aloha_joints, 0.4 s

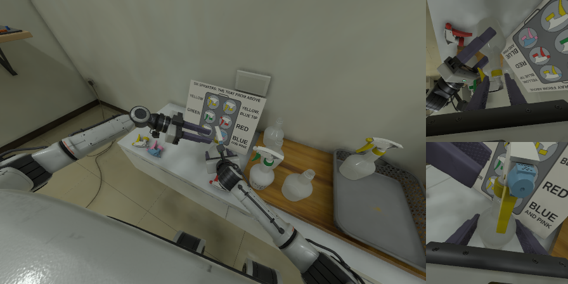R joints 27 -2 -60 78 -13 -48 43, 553 143 444, 74 39 -56, 47 -88 1, 88. L joints 29 57 -38 96 112 -47 116, 528 178 571, 38 -80 -47, 91 41 5, 39. Torso joints 29. Base. Camera 144 26 996, 63 21 -74, 32 -95 0
[0.512, 0.997, -0.661, 1.681, 1.957, -0.813, 2.025, 0.31, 0.479, -0.044, -1.043, 1.360, -0.224, -0.838, 0.757, 0.69, 0.029, 0.000, 0.000, 0.000]

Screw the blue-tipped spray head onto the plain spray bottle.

[0.833, 0.957, -0.779, 1.721, 1.692, -1.129, 1.977, 0.31, 0.480, -0.044, -1.043, 1.359, -0.222, -0.839, 0.755, 0.64, 0.029, 0.000, 0.000, 0.000]
